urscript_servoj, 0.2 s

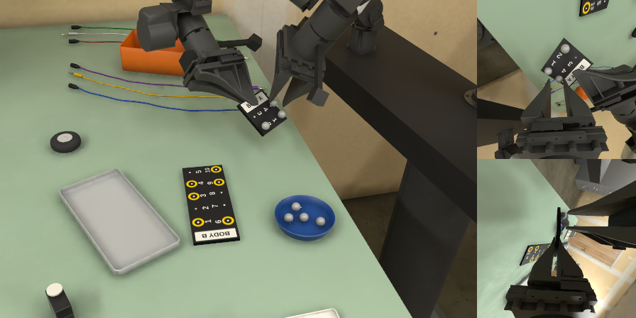R joints 12 48 68 62 31 -7, 446 -71 96, -16 84 -52, -26 47 84, 5. L joints 48 25 90 32 82 -58, 401 -53 103, 25 -47 -84, 90 -21 39, 24. Camera 776 644 563, -32 -73 -60, -93 38 3
servoj([0.2101, 0.8316, 1.1916, 1.0734, 0.5452, -0.1180]) # right
rq_move(237) # right
servoj([0.8329, 0.4442, 1.5770, 0.5670, 1.4391, -1.0208]) # left
rq_move(173) # left

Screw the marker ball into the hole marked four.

rq_move(255) # right
servoj([0.7981, 0.4811, 1.4975, 0.6139, 1.4256, -0.6498]) # left
